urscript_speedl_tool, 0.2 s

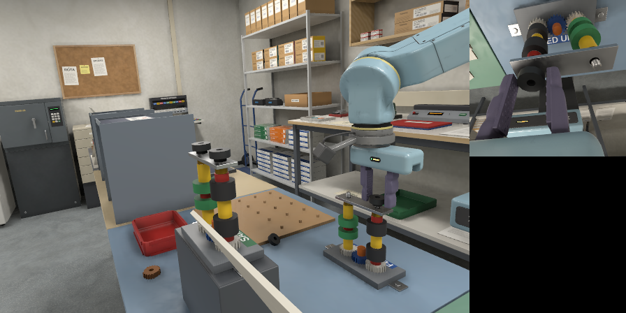R 219 198 514, 0 100 1, -49 -1 87, 32. Camera 344, -2 22 98, 100 8 0

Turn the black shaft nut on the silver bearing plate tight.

speedl(in_tool([0.029, -0.006, 0.002, 0.00, 0.00, -1.95]), a=5)
rq_move(116)
